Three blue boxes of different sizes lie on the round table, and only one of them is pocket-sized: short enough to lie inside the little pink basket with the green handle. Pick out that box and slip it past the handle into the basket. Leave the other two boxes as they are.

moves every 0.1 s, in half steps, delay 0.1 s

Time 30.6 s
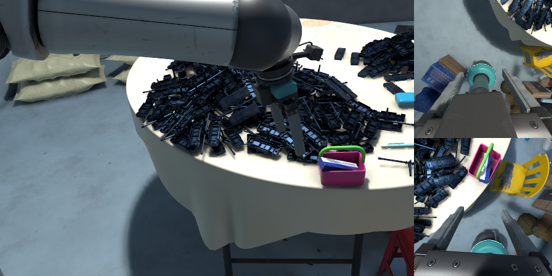C532 R527627437517598505529500404080e507544371 L415581462501600499600499490080e349522448

hold
R500498500
hold
hold
hold
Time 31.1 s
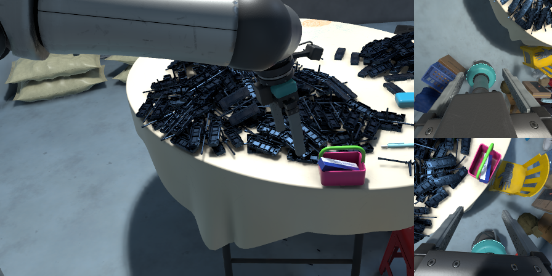C532 R527627437517598505529500404080e507544372 L415581462501600499600499490080e349522448

hold
hold
hold
hold
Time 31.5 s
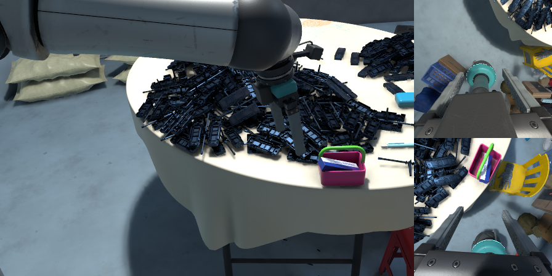C532 R527627437517598505529500404080e507544372 L415581462501600499600499490080e349522448

hold
hold
